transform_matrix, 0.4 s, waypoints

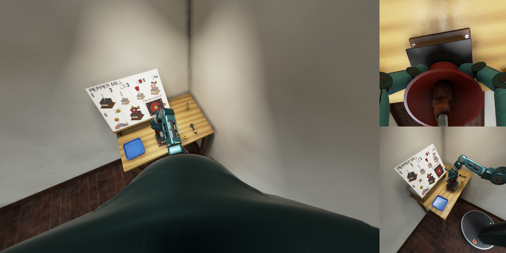R 517 151 100, 0 1 -100, -33 -94 0, 49, tips 0 -31 152, 29 17 152, -29 17 152. Base. Camera 97 -5 875, 50 -4 -87, -8 -100 0
matrix: 0.944 -0.329 -0.002 0.517 -0.329 -0.944 0.006 0.151 -0.004 -0.005 -1.000 0.100; gripper: 0.049; thumb: 0.000 -0.031 0.152; index: 0.029 0.017 0.152; middle: -0.029 0.017 0.152
base: 0.000 0.000 0.000

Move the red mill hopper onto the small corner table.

matrix: 0.944 -0.331 0.003 0.517 -0.331 -0.944 -0.002 0.151 0.003 0.001 -1.000 0.166; gripper: 0.034; thumb: 0.000 -0.018 0.148; index: 0.012 0.007 0.146; middle: -0.013 0.008 0.146
